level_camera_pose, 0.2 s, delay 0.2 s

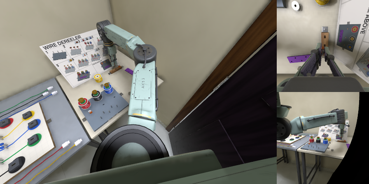R -198 471 634, 0 100 1, -68 -1 73, 7. Base. Head -10 54. Camera 1338, 0 81 59, 100 0 0
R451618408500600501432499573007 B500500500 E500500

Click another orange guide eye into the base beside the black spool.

R449605383500600500432500573000
